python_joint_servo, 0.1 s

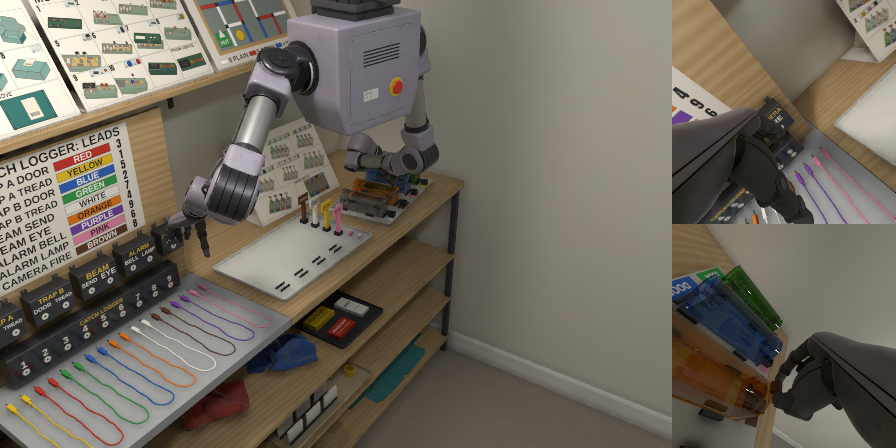R joints -10 9 85 -37 -92 83, 269 -465 102, -35 -17 -92, 10 -99 14, 3, tips 15 35 124, 22 60 125, 5 45 63, -12 43 55, -28 40 51. L joints -57 48 129 -5 -36 52, 246 377 204, 0 0 -100, -100 0 0, 96, tips 15 12 123, 26 -105 124, 5 -106 125, -16 -106 122, -40 -102 103. Torso joints 793. Base. Camera -1077 1075 1060, 64 -59 -49, -69 -73 -2
right.servo_j([-0.174, 0.162, 1.487, -0.653, -1.610, 1.453])
right.gripper.move(0.003)
right.move_thumb(0.015, 0.035, 0.124)
right.move_index(0.022, 0.060, 0.125)
right.move_middle(0.005, 0.045, 0.063)
right.move_ring(-0.012, 0.043, 0.055)
right.move_little(-0.028, 0.040, 0.051)
left.servo_j([-0.993, 0.846, 2.247, -0.086, -0.632, 0.914])
left.gripper.move(0.096)
left.move_thumb(0.015, 0.012, 0.123)
left.move_index(0.026, -0.105, 0.124)
left.move_middle(0.005, -0.106, 0.125)
left.move_ring(-0.016, -0.106, 0.122)
left.move_little(-0.040, -0.102, 0.103)
torso.move(0.793)
base.move(0.000, 0.000, 0.000)

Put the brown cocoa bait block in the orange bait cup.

right.servo_j([-0.175, 0.152, 1.469, -0.673, -1.604, 1.488])
right.gripper.move(0.000)
right.move_thumb(0.017, 0.043, 0.121)
right.move_index(0.021, 0.051, 0.122)
right.move_little(-0.027, 0.040, 0.051)
left.servo_j([-0.994, 0.848, 2.247, -0.088, -0.632, 0.917])
